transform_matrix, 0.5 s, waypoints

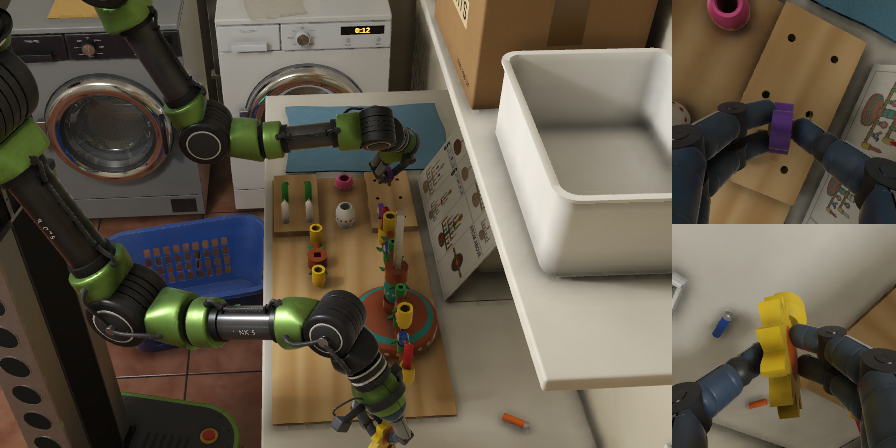R 653 -297 172, 9 13 -99, -82 58 0, 11, tips 0 -15 146, 12 11 146, -12 14 145. L 575 428 119, -17 37 -91, 84 55 6, 9, tips 0 13 145, 12 -13 146, -12 -14 146. Base. Camera 707 -1022 1233, -13 74 -66, 99 17 0
right matrix: -0.569 -0.817 0.094 0.653 -0.807 0.577 0.127 -0.297 -0.158 -0.003 -0.987 0.172; gripper: 0.011; thumb: 0.000 -0.015 0.146; index: 0.012 0.011 0.146; middle: -0.012 0.014 0.145
left matrix: -0.520 0.836 -0.174 0.575 0.754 0.545 0.366 0.428 0.401 0.059 -0.914 0.119; gripper: 0.009; thumb: 0.000 0.013 0.145; index: 0.012 -0.013 0.146; middle: -0.012 -0.014 0.146
base: 0.000 0.000 0.000

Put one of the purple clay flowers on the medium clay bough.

right matrix: -0.569 -0.817 0.094 0.653 -0.807 0.577 0.128 -0.297 -0.159 -0.003 -0.987 0.172; gripper: 0.000; thumb: 0.000 0.005 0.136; index: 0.012 -0.004 0.139; middle: -0.012 -0.004 0.137
left matrix: -0.486 0.861 -0.146 0.517 0.767 0.501 0.401 0.222 0.419 0.083 -0.904 0.171; gripper: 0.000; thumb: 0.000 -0.001 0.139; index: 0.012 -0.002 0.142; middle: -0.012 -0.002 0.142
